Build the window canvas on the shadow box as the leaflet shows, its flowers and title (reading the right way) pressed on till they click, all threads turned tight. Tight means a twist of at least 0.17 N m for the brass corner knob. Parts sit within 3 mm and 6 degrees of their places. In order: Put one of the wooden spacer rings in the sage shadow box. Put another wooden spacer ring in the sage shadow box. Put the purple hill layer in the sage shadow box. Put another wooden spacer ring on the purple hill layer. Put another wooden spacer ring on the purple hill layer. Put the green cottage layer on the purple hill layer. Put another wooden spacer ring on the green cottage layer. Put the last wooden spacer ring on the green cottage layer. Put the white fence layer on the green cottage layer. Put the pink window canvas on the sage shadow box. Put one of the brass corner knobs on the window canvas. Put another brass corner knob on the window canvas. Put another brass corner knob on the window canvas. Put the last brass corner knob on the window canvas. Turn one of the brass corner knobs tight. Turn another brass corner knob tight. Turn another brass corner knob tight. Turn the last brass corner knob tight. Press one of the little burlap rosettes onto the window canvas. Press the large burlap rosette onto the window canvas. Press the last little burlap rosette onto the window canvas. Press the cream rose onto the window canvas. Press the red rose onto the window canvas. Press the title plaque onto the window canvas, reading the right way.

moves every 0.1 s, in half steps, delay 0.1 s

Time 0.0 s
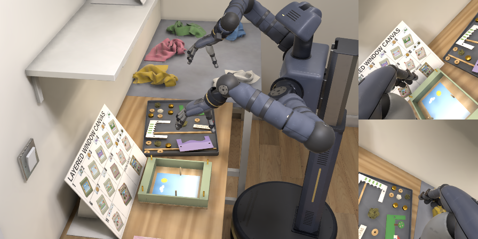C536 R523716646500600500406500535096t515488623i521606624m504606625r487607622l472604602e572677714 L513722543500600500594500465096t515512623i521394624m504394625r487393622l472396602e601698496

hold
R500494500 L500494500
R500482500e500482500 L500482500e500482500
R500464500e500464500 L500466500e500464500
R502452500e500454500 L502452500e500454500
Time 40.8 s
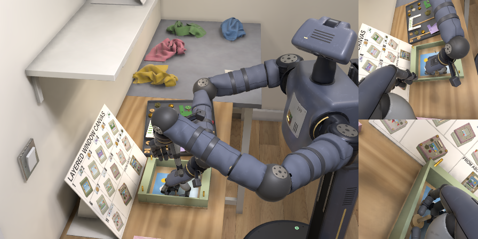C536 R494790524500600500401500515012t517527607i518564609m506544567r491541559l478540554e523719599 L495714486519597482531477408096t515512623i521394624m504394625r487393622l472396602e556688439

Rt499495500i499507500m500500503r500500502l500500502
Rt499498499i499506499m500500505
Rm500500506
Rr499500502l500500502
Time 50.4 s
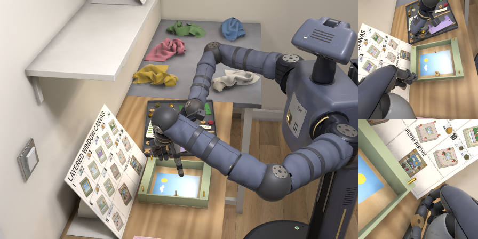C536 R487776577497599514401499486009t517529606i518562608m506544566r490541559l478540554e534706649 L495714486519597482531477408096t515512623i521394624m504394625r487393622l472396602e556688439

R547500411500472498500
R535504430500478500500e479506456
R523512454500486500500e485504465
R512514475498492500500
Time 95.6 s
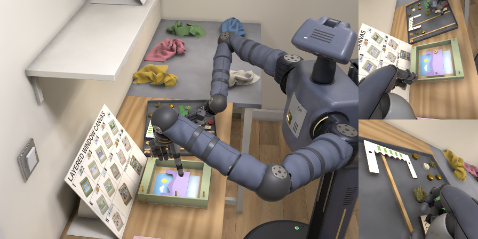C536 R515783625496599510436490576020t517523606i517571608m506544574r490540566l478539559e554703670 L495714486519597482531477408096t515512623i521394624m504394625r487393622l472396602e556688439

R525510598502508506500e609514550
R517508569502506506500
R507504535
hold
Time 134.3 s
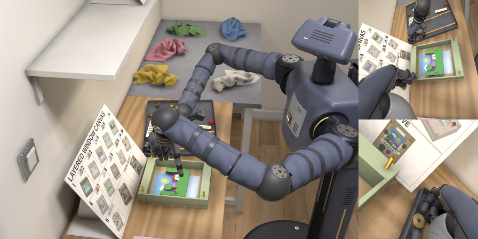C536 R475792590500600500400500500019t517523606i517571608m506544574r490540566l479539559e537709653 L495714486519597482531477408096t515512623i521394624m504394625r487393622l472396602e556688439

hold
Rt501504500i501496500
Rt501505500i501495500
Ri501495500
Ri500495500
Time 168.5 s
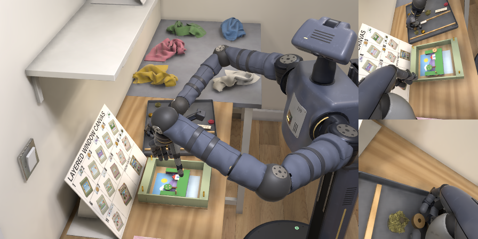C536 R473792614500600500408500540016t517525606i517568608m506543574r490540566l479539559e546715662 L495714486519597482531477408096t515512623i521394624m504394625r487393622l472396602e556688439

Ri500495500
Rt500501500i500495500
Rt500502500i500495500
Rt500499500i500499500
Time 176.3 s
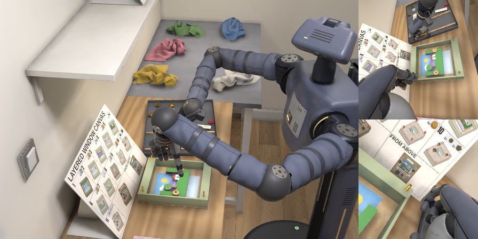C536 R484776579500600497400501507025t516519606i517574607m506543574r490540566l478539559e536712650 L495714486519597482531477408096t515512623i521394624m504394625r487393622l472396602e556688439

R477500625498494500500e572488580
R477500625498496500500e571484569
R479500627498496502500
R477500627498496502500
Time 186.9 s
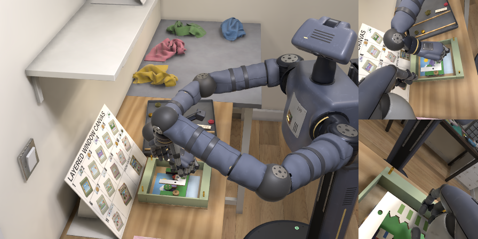C536 R502772537500600500599500487014t517527607i517565608m507545563r490543556l478542551e522714599 L495714486519597482531477408096t515512623i521394624m504394625r487393622l472396602e556688439

R500518500500498498500
R500518500502498498500
R500518500
R500518500500498498500
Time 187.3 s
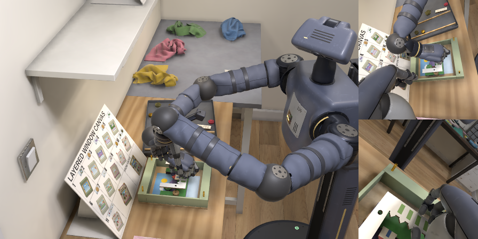C536 R502776537502600501599498489014t517527607i517565608m507545563r490543556l478542551e522716597 L495714486519597482531477408096t515512623i521394624m504394625r487393622l472396602e556688439

R500518498500496498500e503500488
R500518500e501502488
R498514500
R500514500
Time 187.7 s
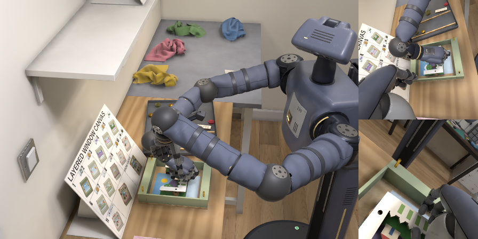C536 R502780537503600501599497490014t517527607i517565608m507545563r490543556l478542551e523717594 L495714486519597482531477408096t515512623i521394624m504394625r487393622l472396602e556688439

R500514500
R500510500
R500504500
hold
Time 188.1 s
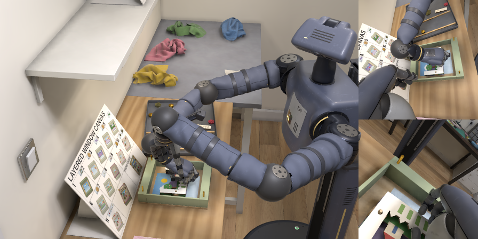C536 R501782537503600501599497490014t517527607i517566608m507545563r490543556l478542551e523719594 L495714486519597482531477408096t515512623i521394624m504394625r487393622l472396602e556688439

hold
hold
Rt497505497i502491497
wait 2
Lr500502500
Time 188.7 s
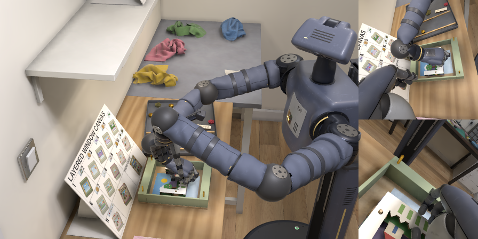C536 R501782537503600501599497490013t517527607i518565608m507545563r490543556l478542551e523719594 L495714486519597482531477408096t515512623i521394624m504394625r487393622l472396602e556688439

Li501500500m501500500r500520501l501508504
Li502500500r501551487l503537506
Li502500500m502500500r502562457l507561486
Lr502541448l506553460
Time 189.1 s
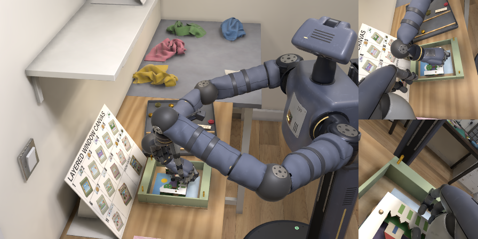C536 R502782537503600501599497490013t517527607i518565609m507545563r490543556l478542551e523719594 L495714486519597482531477408096t515512623i522395624m505394625r488418621l473409608e556688439

Lr502515463l504526456
Lr501501487l500503474
Ll500500492
Rt498504499i501493497 Lt500496501i500507501m500504500r500499496l501500495
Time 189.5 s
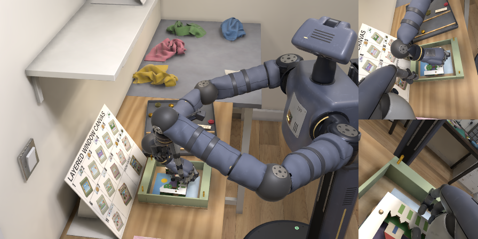C536 R501782537503600501599497490013t517527607i518565609m507545563r490543556l478542551e523719594 L495714486519597482531477408096t515512623i523394624m506394625r490461570l478461565e556688439

Rt499501499i500498499 L500504496500502502500t500488501i500508501m500512500
Rt500499500i500501500 L499514492502506502500i501507501m500512500
Rt500498500i500502500 L495548482506512504500t500494500i501505500m500505500
Rt500496501i500504500 L494582473508518507500i500502500
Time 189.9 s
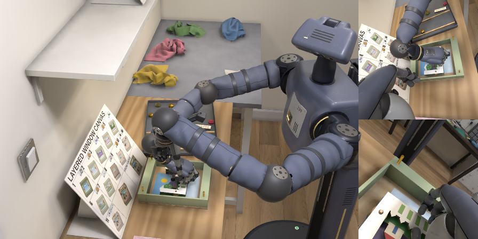C536 R502782537503600501599497490014t517527607i518566609m507545563r490543556l478542551e523719594 L494715486518597482529478407084t515502624i523402625m506404625r490460566l479461560e556689438

Rt499492501i499508500m500499503r500499502l500499501 L494608467510522507500t500491501i500504500m500504500r500500499l500499499e520556473
Ri499507499m500499506r500497503l501498505 L495614466509524509500t500498500i500502500m500503500r499500500l500499500e518556477
Rt500497499i499505499r500498506l500498503 L495616466509524509500t500492500i500503500m500503500r500500499l500500499e513560485
Rm500500506r500499504l501498506 L492616467511524509500t500503500i500501500m500499500r500500501l500500501e511558491
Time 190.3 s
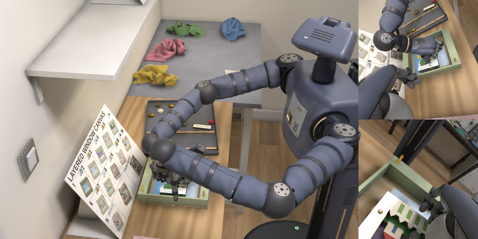C536 R501782537503600501599497490024t516520608i517573608m507544566r490541558l478541552e523719594 L493736479510599486516485402074t515496625i524407626m506408625r490460566l479461559e559700434

Rm500500505 L492616467512524507500
Rm500499505r500500502l501499504 L493616465512524507500i500499500
R500496500r500500502 L493614465512524507500
R500490500r500500502 L494606467510522505500
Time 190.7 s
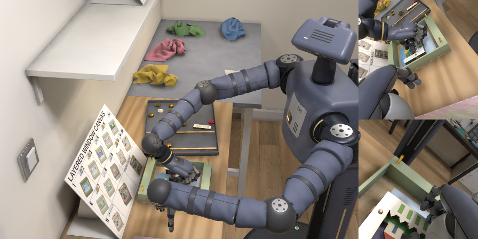C536 R501782537503600501599497490025t517519607i517575608m507544573r490540562l479539558e523719594 L491761472504600494499494400076t515499625i524408626m506407625r490460566l479461560e561713433

R500482500r500500502 L496584476508518505500l500500499
R502474502500502500500r500500502 L497558484506514504500
R501464510502510500500r500500502 L499530492e491506509
R500458522504520500500
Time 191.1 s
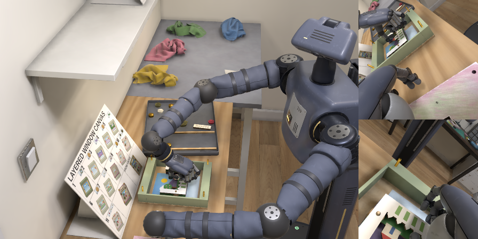C536 R501779537503600501599497490025t517519607i517575608m507543574r490540565l479539559e523718595 L489779467500600500485500401077t515499625i524407626m506407625r490460567l479461560e559722437

R499448536504536502500
R500442548506548502500e495468594
R500438554508554501500e501464596 L500498502
R498438556510554501500e507464591
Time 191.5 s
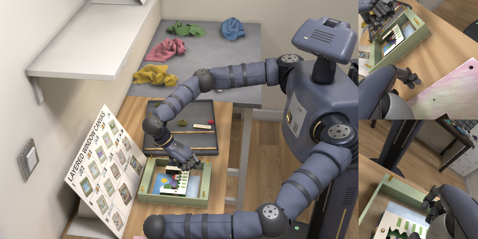C536 R501768544502600504594500466025t517519607i517575608m507543574r490540566l479539559e522712609 L489781467500600500484500401077t515499625i524407626m506407625r490460567l478461559e559721438

R498438554508554501500e515466591
R500438554508556499500e518466584
R498436554508556497500e524464582
R498438554508556497500
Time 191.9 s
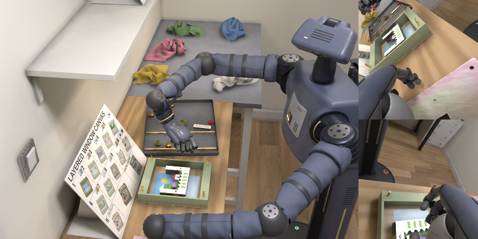C536 R501755556504599509573503432025t517519607i517575608m507543574r490540566l479539559e525705629 L489780467500600500485500401077t515499625i524407626m506407625r490460567l478461559e559721438

R498438554508554497500
R498436554508554495500
R498438556506554494500
R498438556506554494500e540464559
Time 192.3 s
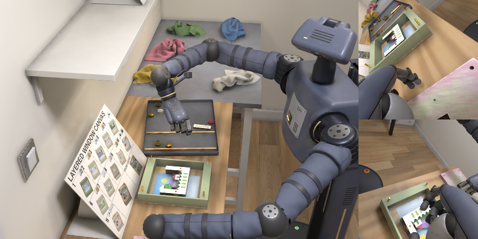C536 R501742568511599512540507409025t517519607i517575608m507543574r490540566l479539559e531698644 L489780467500600500484500401077t515499625i524407626m506407625r490460567l478461559e559721438

R496438556507554492500
R496438556507556492500
R498438556505556492500
R498436556505554492500
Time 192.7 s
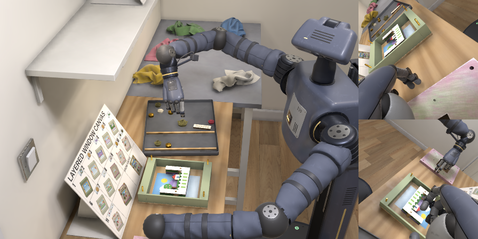C536 R501728580521597510501510401025t517519607i517575608m507543574r490540566l479539559e540691656 L489780467500600500484500401077t515499625i524407626m506407625r490460567l478461559e559721438

R498438554503552490500
R496444550503548492500e540478533
R497456542502538494500
R500468530502528494500
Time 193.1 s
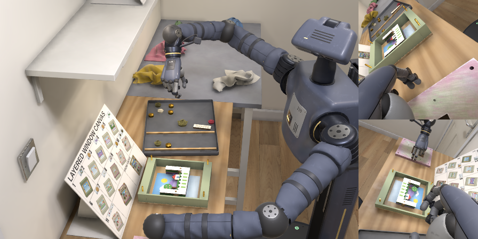C536 R501715591529596503464513408025t517519607i517575608m507543574r490540566l479539559e549687664 L489780467500600500484500401077t515499625i524407626m506407625r490460567l478461559e559721438

R501484514500516496500
R500496504
hold
hold
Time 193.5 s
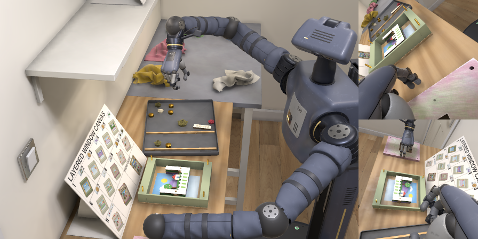C536 R501711595531595499452515413025t517519607i517575608m507543574r490540566l479539559e552686667 L489780467500600500484500401077t515499625i524407626m506407625r490460567l478461559e559721438

L500508500
L500518500500500498500
L500526500
L500528500
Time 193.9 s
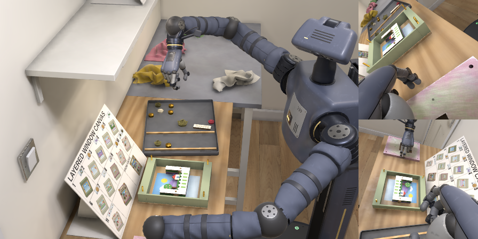C536 R501711595531595499452515413025t517519607i517575608m507543574r490540566l479539559e552686667 L489783467500600500484500401077t515499625i524407626m506407625r490460567l478461559e558722438

L500522500
L502512500
hold
L500502500
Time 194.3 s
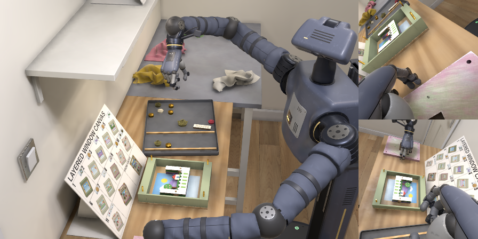C536 R501711595531595499452515413025t517519607i517575608m507543574r490540566l479539559e552686667 L489787467501600500484500401077t515499625i524407626m506407625r490460567l478461559e558724440

hold
L500500500
Lt500498500i500504500m500504500
Lt500497500m500505500
Lt500497500i500504500m500505500
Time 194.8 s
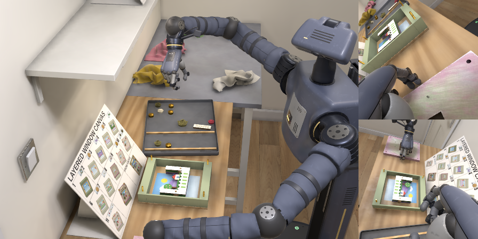C536 R501711595531595499452515413025t517519607i517575608m507543574r490540566l479539559e552686667 L489787467501600500484500401076t515499625i524408626m506407625r490460567l478461559e558724440

Lt500497500i500504500m500505500
Lt500497500i500505500m500505500
Lt500497500m500505500
Lt500497500i500505500m500505500
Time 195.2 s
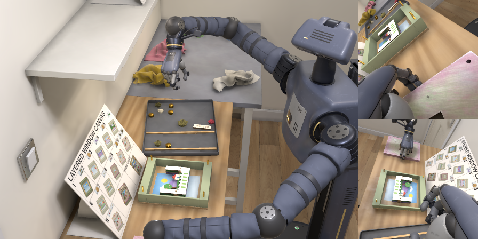C536 R501711595531595499452515413025t517519607i517575608m507543574r490540566l479539559e552686667 L489787467501600500484500401066t515495625i524414625m506414625r490460567l478461559e558724440

Lt500497500i500505500m500505500
Lt500497500i500505500m501500500
Lt500496500i500505500m500499500
Li500500499m500498500
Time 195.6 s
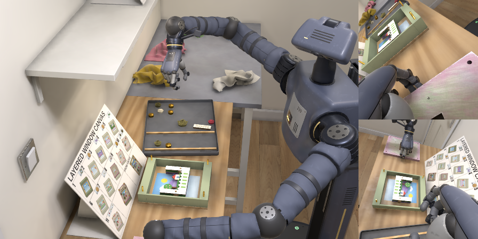C536 R501711595531595499452515413025t517519607i517575608m507543574r490540566l479539559e552686667 L489787467501600500484500401058t515492625i524419626m506418625r490460567l478461559e558724440

Lt500500499m500501500
Lt500494500i499504500m500505500r500500498
Lt500487499i499509500m500508499r500500497l501500497
Lt501482498i499511499m500509498r500500497
Lr500500497
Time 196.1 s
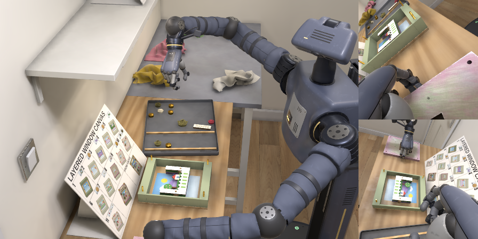C536 R501711595531595499452515413025t517519607i517575608m507543574r490540566l479539559e552686667 L489787467501600500485500401054t515489624i523420625m506420625r490460564l479461558e558724440

Lt501480498i499512499m500510498r500500497l501500498
Lr500500497l500500498
Lr500500497l500500498
Lr500500497l500500498
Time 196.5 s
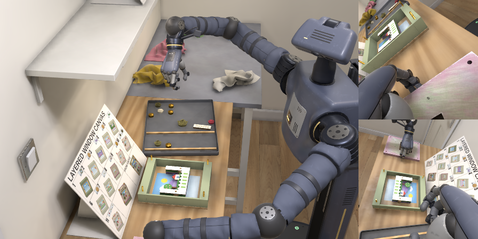C536 R501711595531595499452515413025t517519607i517575608m507543574r490540566l479539559e552686667 L489787467501600500485500401053t515489624i523421626m507421625r490460561l479461555e558724440

hold
L500494500r500499498l500499498
L500484500
L500470500
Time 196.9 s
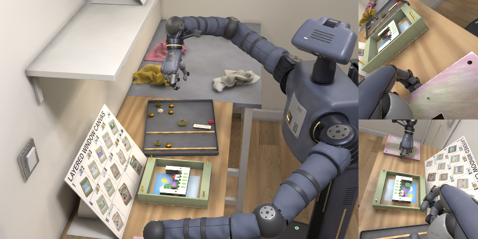C536 R501711595531595499452515413025t517519607i517575608m507543574r490540566l479539559e552686667 L489787467501600500485501401053t515489625i523421626m507421625r490460558l479460553e558724440

L500458500r499499498l500499499
L500440500
L500420500
L501410510i500511498r500498499l500499499e505456484
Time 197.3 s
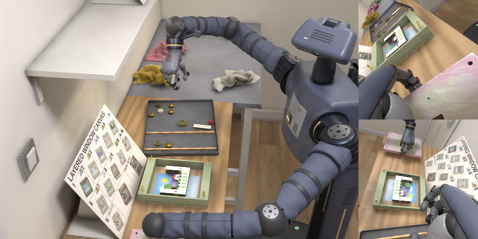C536 R501711595531595499452515413025t517519607i517575608m507543574r490540566l479539559e552686667 L489776467500600500485501401053t515489625i523421626m507421625r490459556l478459551e558721438

L502410526
L504428548
L507454573
L507476593
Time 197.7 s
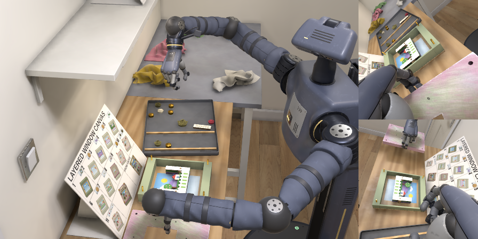C536 R501711595531595499452515413025t517519607i517575608m507543574r490540566l479539559e552686667 L490760474500600500485500401053t515489625i524421625m507421625r490457556l478458551e559714435

L506492603e487502517
L508498609500498500500e482500521
L510498611e478502526
L510498609e474502532
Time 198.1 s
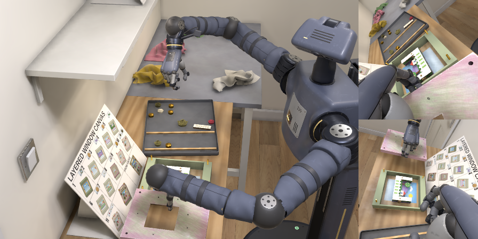C536 R501711595531595499452515413025t517519607i517575608m507543574r490540566l479539559e552686667 L492758496501600500485500401053t515489625i524421625m507421625r490457556l478458551e556714439

L508500609e473506538
L508500609e469500544
L508500609
L508498607
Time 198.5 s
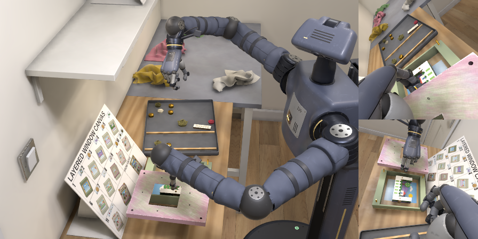C536 R501711595531595499452515413025t517519607i517575608m507543574r490540566l479539559e552686667 L494758519501600500485500401053t515489625i524421625m507421625r490457556l478458551e549714447

L508498607
L508500607e469496562
L508500605500498500500t502480497m499509498e471494564
L507500595e475496562
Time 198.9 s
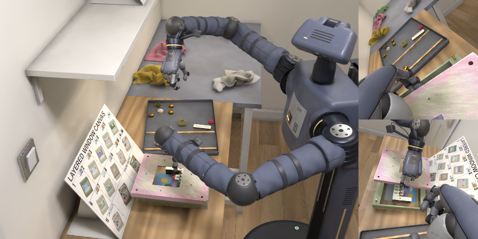C536 R501711595531595499452515413025t517519607i517575608m507543574r490540566l479539559e552686667 L495759542501600500485500401053t515489625i524421625m507421625r490457556l478458551e543715460

L506502577e482498553
L506512555
L504526530
L501526512
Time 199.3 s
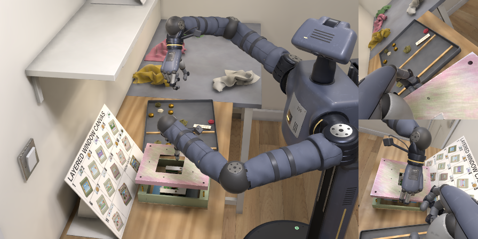C536 R501711595531595499452515413025t517519607i517575608m507543574r490540566l479539559e552686667 L497761557501600500486500401053t515489624i524421625m506421625r490457556l478458551e539714471

L500512502
hold
hold
hold
L500504502
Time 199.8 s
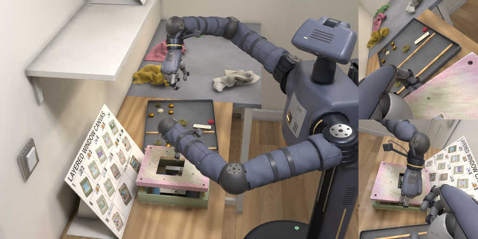C536 R501711595531595499452515413025t517519607i517575608m507543574r490540566l479539559e552686667 L497764558501600501486501401053t515489624i524421625m506421625r490457556l478458551e539717473

L500510504498500500500
L502514504498500498500
L502512504
L500510502498500500500
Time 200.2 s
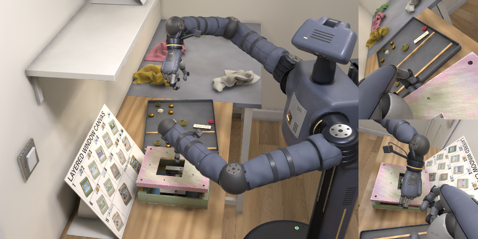C536 R501711595531595499452515413025t517519607i517575608m507543574r490540566l479539559e552686667 L497766559502600500486500401053t515489624i524421625m506421625r490457556l478458551e539718474

L500510500
L500510500
L502510500
L502510500
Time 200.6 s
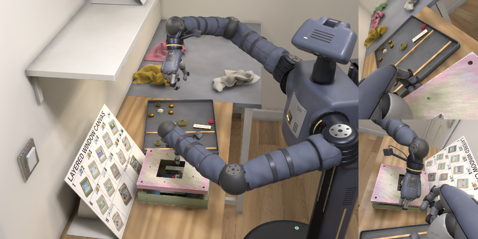C536 R501711595531595499452515413025t517519607i517575608m507543574r490540566l479539559e552686667 L497768559502600500486500401053t515489624i524421625m506421625r490457556l478458551e539719474

L500510500
hold
L500500500
hold
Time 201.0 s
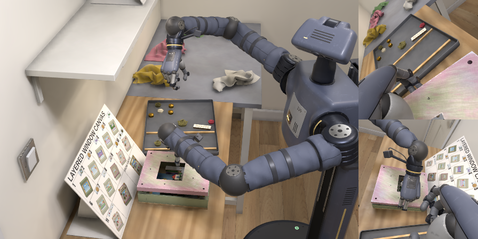C536 R501711595531595499452515413025t517519607i517575608m507543574r490540566l479539559e552686667 L497770559502600500486500401053t516489624i524421625m506421625r490457556l478458551e539720475

hold
L500504500
L500512500498500498500
L500516500
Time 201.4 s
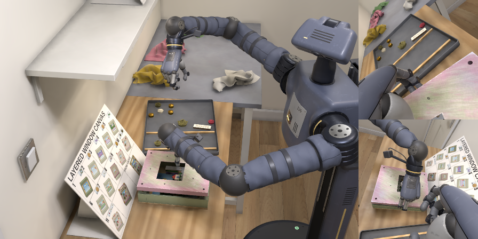C536 R501711595531595499452515413025t517519607i517575608m507543574r490540566l479539559e552686667 L497771559502600500486500401053t516489624i524421625m506421625r490457556l478458551e539720475

L502516500
L502512500
L500506500
L500502500
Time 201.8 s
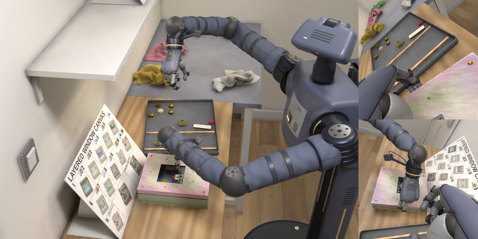C536 R501711595531595499452515413025t517519607i517575608m507543574r490540566l479539559e552686667 L497774559503600499486500401053t516489624i524421625m506421625r490457556l478458551e539722476

hold
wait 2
Rt500498504i499503506m499500504
Rt502491513i501513515m499505523
Rt501480517i503523516m498529544
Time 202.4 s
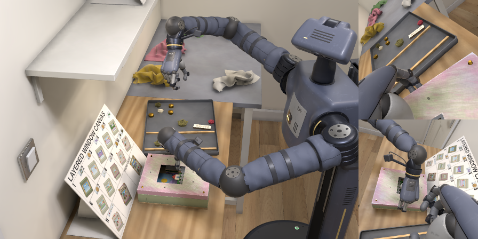C536 R501711595531595499452515413026t517519607i516576609m506543575r490540566l479539559e552686667 L497775559503600499486500401053t516489624i524421625m506421625r490457556l478458551e539723476

Rt498473511i506524509m499552543
Rt500479504i506516502m499553525
Rt499489500m503536507
Rt499495499m502517500
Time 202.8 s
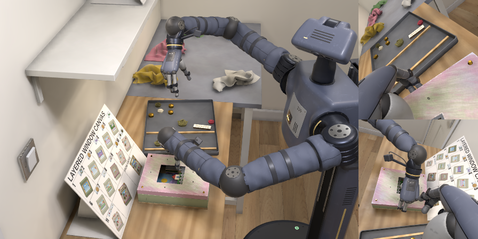C536 R501711595531595499452515413090t516492624i522604625m504590625r490540566l479539559e552686667 L497775559503600499486500401053t516489624i524421625m506421625r490457556l478458551e539723476

Ri501501500
hold
Rt499504501i501496501m500495500 Lt501485499i499508500m500507499
R499500508t499512501i500487501m500488500 Lt500495500i500503500m500502500
